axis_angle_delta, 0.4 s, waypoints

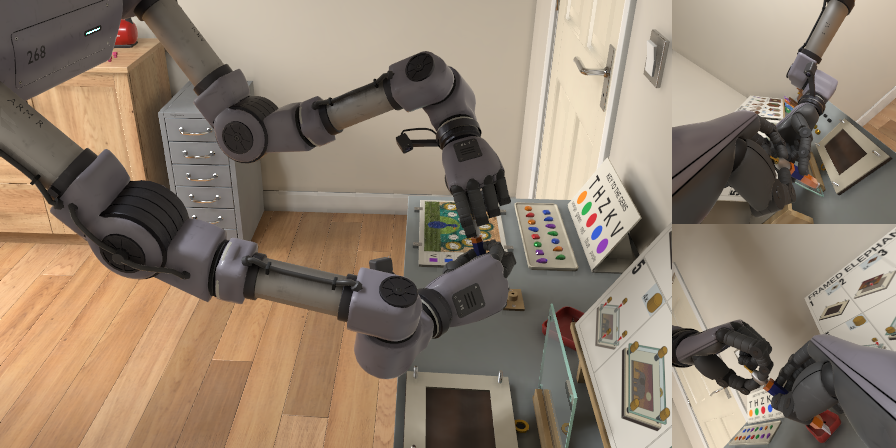R 641 73 193, -1 98 -19, 91 8 39, 8, tips 15 34 124, 21 58 125, 5 57 125, -12 43 56, -28 40 51. L 633 84 214, 34 -23 -91, -20 93 -31, 3, tips 16 -33 108, 22 -58 108, 5 -43 73, -11 -40 65, -27 -38 59. Base. Camera 703 -782 712, -27 83 -49, 96 29 -3

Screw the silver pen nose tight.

right position: 0.0 -0.1 0.0; rotation: -0.74 -0.18 0.65 0.1; gripper: 0.0; thumb: 0.3 3.5 -1.7; index: -0.1 -1.6 -0.7; middle: 0.0 -2.0 -1.2; ring: 0.0 -0.1 0.0; little: 0.0 0.0 0.0
left position: -0.1 -0.3 0.1; rotation: 0.34 -0.24 -0.91 53.7; gripper: 0.0; thumb: 0.1 -0.6 -0.1; index: -0.1 0.5 -0.2; middle: 0.0 0.0 -0.4; ring: 0.0 0.0 -0.4; little: 0.0 0.0 -0.4
base: 0.0 0.0 0.0
